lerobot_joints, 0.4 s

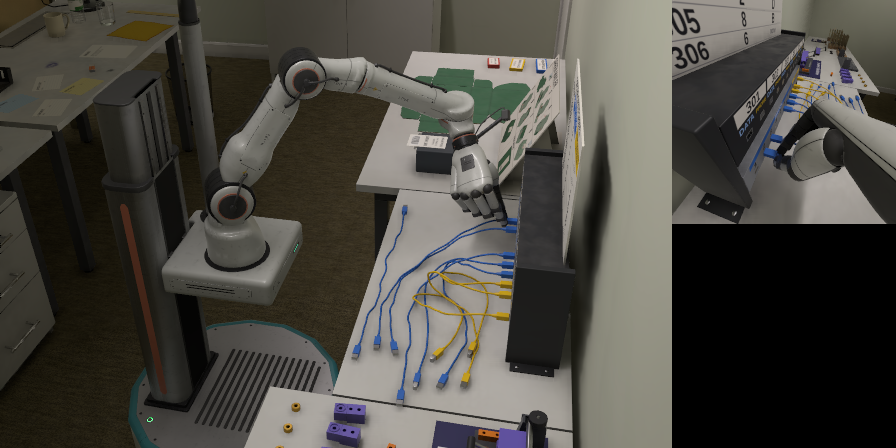R joints -27 28 89 -73 81 126, 722 132 94, 48 0 -88, -1 -100 0, 0, tips 20 56 177, 23 78 179, 9 64 89, -14 60 80, -31 60 72. Torso joints 356. Base. Camera 745 -1514 1144, -22 81 -55, 97 24 -3
{"j1.pos": -27.0, "j2.pos": 27.7, "j3.pos": 88.6, "j4.pos": -72.9, "j5.pos": 80.9, "j6.pos": 125.8, "grip.pos": 0, "thumb_x.pos": 20.5, "thumb_y.pos": 55.7, "thumb_z.pos": 176.6, "index_x.pos": 23.0, "index_y.pos": 77.7, "index_z.pos": 178.9, "middle_x.pos": 8.8, "middle_y.pos": 63.7, "middle_z.pos": 89.5, "ring_x.pos": -14.0, "ring_y.pos": 60.1, "ring_z.pos": 79.7, "little_x.pos": -31.0, "little_y.pos": 59.6, "little_z.pos": 72.1, "t1.pos": 355.5, "forward.pos": 0.0, "left.pos": 0.0, "turn_left.pos": 0.0}

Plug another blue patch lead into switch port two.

{"j1.pos": -27.0, "j2.pos": 27.3, "j3.pos": 89.4, "j4.pos": -72.9, "j5.pos": 80.0, "j6.pos": 126.0, "grip.pos": 2, "thumb_x.pos": 21.1, "thumb_y.pos": 47.5, "thumb_z.pos": 176.6, "index_x.pos": 22.2, "index_y.pos": 85.2, "index_z.pos": 177.7, "middle_x.pos": 8.9, "middle_y.pos": 62.2, "middle_z.pos": 101.1, "ring_x.pos": -14.2, "ring_y.pos": 57.5, "ring_z.pos": 89.9, "little_x.pos": -29.8, "little_y.pos": 56.5, "little_z.pos": 81.2, "t1.pos": 355.6, "forward.pos": 0.5, "left.pos": 0.1, "turn_left.pos": 0.0}
